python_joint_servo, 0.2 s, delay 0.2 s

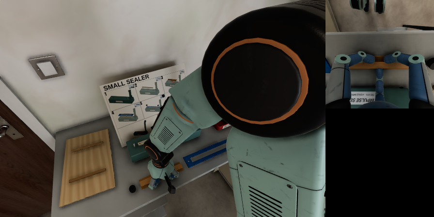R joints -23 14 139 -9 20 -36, 274 123 0, 0 0 -100, 40 92 0, 25, tips 0 -21 131, 17 9 131, -19 10 132. Torso joints 281. Base. Camera 50 186 635, 67 -21 -71, -30 -96 0
arm.servo_j([-0.399, 0.245, 2.427, -0.149, 0.355, -0.626])
arm.gripper.move(0.025)
arm.move_thumb(0.000, -0.021, 0.131)
arm.move_index(0.017, 0.009, 0.131)
arm.move_middle(-0.019, 0.010, 0.132)
torso.move(0.281)
base.move(0.000, 0.000, 0.000)

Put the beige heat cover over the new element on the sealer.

arm.servo_j([-0.400, 0.213, 2.428, -0.136, 0.386, -0.639])
arm.gripper.move(0.010)
arm.move_thumb(0.000, -0.019, 0.131)
arm.move_index(0.014, 0.009, 0.130)
arm.move_middle(-0.014, 0.008, 0.130)
